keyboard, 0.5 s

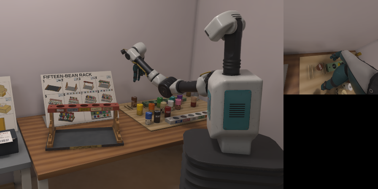R -21 406 1727, -8 99 -11, 16 13 98, 91, tips 15 -6 124, 23 100 126, 6 100 125, -10 40 66, -22 39 60. Base. Camera 612, 1 28 96, 100 -4 0

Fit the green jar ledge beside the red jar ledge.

> d86 f52 w56 i3 e20 l1 x1
